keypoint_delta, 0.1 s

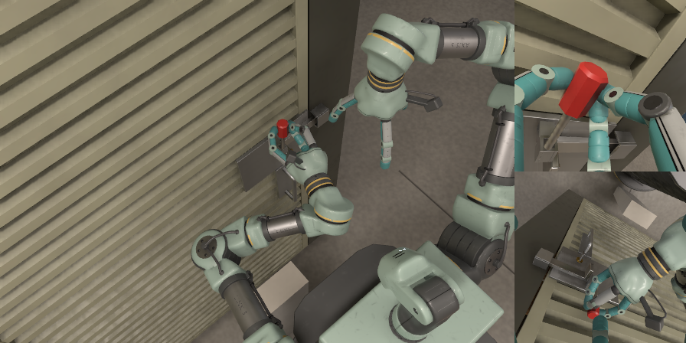R 154 797 499, 0 100 0, -78 0 -62, 142, tips 0 -82 147, 71 41 147, -71 41 147. L -13 922 589, -35 -1 94, 51 -84 18, 14, tips 0 3 145, 29 -17 146, -5 -5 145. Camera 2176, -9 89 46, 100 10 0

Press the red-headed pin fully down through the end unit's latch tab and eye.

R500500500500500500500500500 L499509513488474492482487492t500475482i467520481m529519473
